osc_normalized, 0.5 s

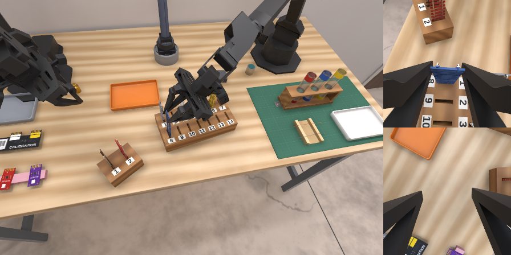R 326 -267 189, -16 27 -95, 85 53 0, 50. L 389 -40 137, 12 -65 -75, -98 -19 1, 29. Camera 699 -71 588, -50 15 -85, 20 98 6

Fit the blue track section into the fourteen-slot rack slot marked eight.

[0.000, 0.000, 0.000, 0.000, 0.000, 0.000, -0.52, -0.008, -0.005, -0.147, 0.012, -0.021, -0.006, 0.42]
